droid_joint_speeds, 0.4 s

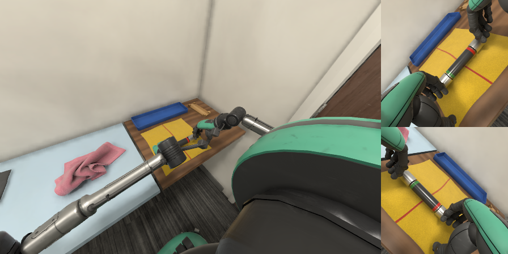R joints -40 53 39 127 63 -56 2, 373 -396 849, 1 3 -100, 99 16 2, 42, tips 15 18 125, 21 75 126, 4 75 125, -12 76 121, -28 78 110. L joints 62 -6 -85 92 20 -89 72, 378 -216 841, 0 1 -100, -94 34 0, 42, tips 15 -18 124, 21 -75 125, 4 -75 125, -12 -76 122, -28 -78 109. Torso joints 244. Base. Head -41 37. Camera 119 -58 1303, 52 -53 -67, -65 -75 8

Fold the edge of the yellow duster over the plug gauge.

[-0.02, -0.04, -0.17, -0.12, -0.07, 0.19, -0.14, 0.56, 0.000, 0.000, 0.000, 0.000, 0.000, 0.000, 0.000, 0.000, 0.000, 0.000, 0.000, 0.000, 0.000, 0.000, 0.000, -0.01, -0.01, -0.14, -0.12, 0.00, 0.15, 0.11, 0.56, 0.000, 0.000, 0.000, 0.000, 0.000, 0.000, 0.000, 0.000, 0.000, 0.000, 0.000, 0.000, 0.000, 0.000, 0.000, 0.001, 0.000, 0.000, 0.000, 0.00, 0.00]
